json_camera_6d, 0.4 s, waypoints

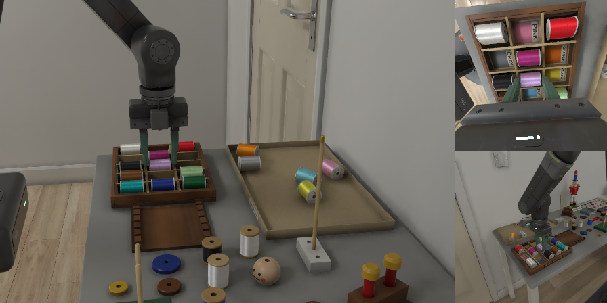R -136 14 1093, -1 93 38, 98 -5 16, 45. Base. Camera 471, 1 -93 -38
{"arm": {"position": [-0.136, 0.014, 1.093], "rotation": [-0.173, -0.374, 0.911, 0.985, -0.054, 0.165], "gripper": 0.045}, "base": [0.000, 0.000, 0.000]}

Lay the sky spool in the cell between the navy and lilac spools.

{"arm": {"position": [-0.135, 0.004, 1.089], "rotation": [-0.173, -0.375, 0.911, 0.985, -0.056, 0.164], "gripper": 0.057}, "base": [-0.001, 0.000, 0.000]}
